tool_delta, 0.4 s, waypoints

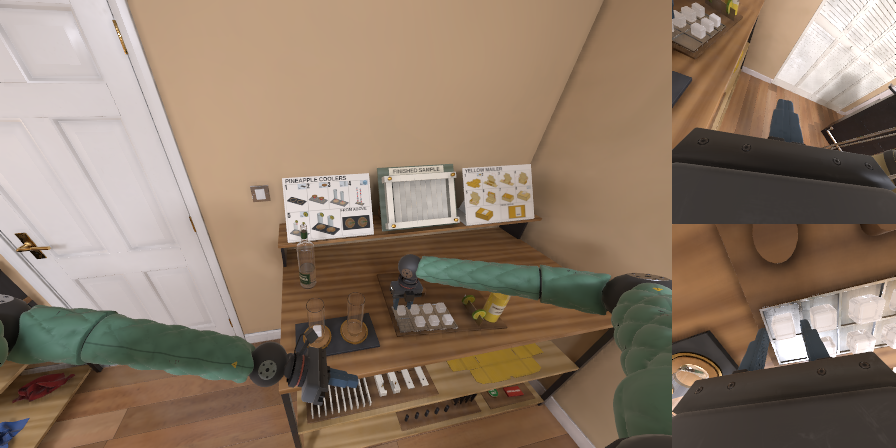R 267 750 603, 0 100 0, 100 0 7, 44. L 40 610 270, 94 35 -2, 9 -31 -95, 0. Base. Camera 801, 0 52 86, 100 0 0

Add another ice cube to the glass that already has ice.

R499499509500501500474 L500500500500500500501 B500500500
